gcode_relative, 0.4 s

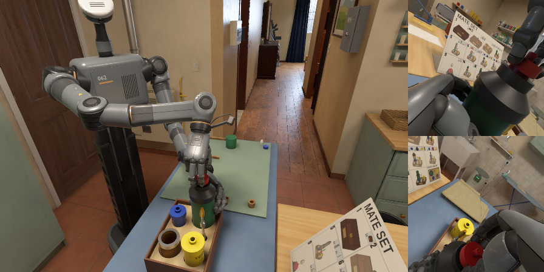R 685 -22 237, 0 0 -100, 50 -86 0, 39, tips 17 19 124, 26 74 125, 6 74 124, -14 43 57. L 682 -17 114, 32 -88 -34, -94 -34 1, 72, tips 18 -4 125, 28 -92 125, 6 -92 124, -14 -43 56. Base. Camera 1106 -379 663, -66 59 -46, 68 73 -4

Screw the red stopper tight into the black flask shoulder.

T1 G91 G1 X-2.6 Y1.5 Z-0.1 A0.3 B0.0 C25.1 S56.1
T1 M100 (thumb) -0.1 -8.0 0.0
T1 M100 (index) 1.4 8.7 0.1
T1 M100 (middle) 0.0 8.8 0.1
T1 M100 (ring) -0.1 -1.1 5.0
T2 G91 G1 X-0.4 Y-0.5 Z-0.5 A0.0 B0.0 C0.0 S56.8
T2 M100 (thumb) -1.3 -1.6 -0.5
